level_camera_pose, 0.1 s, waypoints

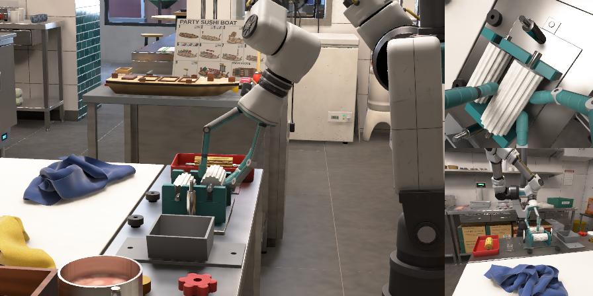R 2 387 1377, -46 89 4, 88 46 -8, 36, tips 0 -35 200, 14 13 197, -14 13 197. Base. Camera 1309, 0 23 97, 100 -2 0
R500597594454589504588546492036t500500500i500500500m500500500 B500500500

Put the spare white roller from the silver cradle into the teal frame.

R500599594454588505588547492021t500521495i499486498m500486498
